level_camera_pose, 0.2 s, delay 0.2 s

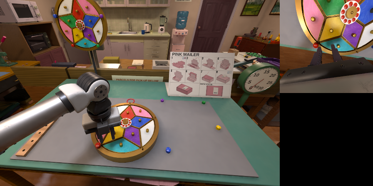R -123 383 258, 0 100 0, 94 0 34, 31. Base. Head 4 35. Camera 1341, 0 57 82, 100 0 0
R469596314500600500594500534031 B500500500 E500500

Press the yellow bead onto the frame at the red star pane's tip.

R496596320500600500594500534031
